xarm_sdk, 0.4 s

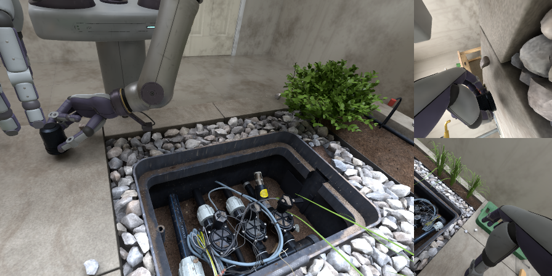R 558 -239 816, 0 0 -100, 100 0 0, 106, tips 16 -12 136, 28 115 137, 5 116 138, -18 116 134. L 390 -246 610, 36 -85 -40, 92 39 0, 37, tips 17 -23 137, 25 -78 138, 6 -77 138, -11 -28 70. Camera 875 -184 967, -63 45 -63, 50 86 11
right.set_servo_cartesian([557.8, -239.2, 816.3, 179.9, 0.0, 90.0])
right.set_gripper_position(850)
right.move_thumb(16.4, -12.1, 135.7)
right.move_index(28.4, 114.7, 137.3)
right.move_middle(5.5, 115.7, 137.9)
right.move_ring(-17.6, 115.8, 133.9)
left.set_servo_cartesian([390.2, -246.2, 609.9, 179.6, 66.7, 112.4])
left.set_gripper_position(299)
left.move_thumb(16.7, -23.4, 136.7)
left.move_index(24.8, -77.5, 138.0)
left.move_middle(5.5, -76.6, 137.8)
left.move_ring(-11.0, -27.9, 70.3)

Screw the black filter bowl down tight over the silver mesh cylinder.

right.set_servo_cartesian([557.9, -239.3, 816.3, 179.9, 0.0, 89.9])
left.set_servo_cartesian([398.4, -247.4, 602.8, 180.6, 66.1, 117.9])
left.set_gripper_position(180)
left.move_thumb(18.7, -53.9, 127.7)
left.move_index(23.8, -60.0, 133.0)
left.move_middle(5.5, -63.6, 132.9)
left.move_ring(-10.9, -28.0, 70.2)
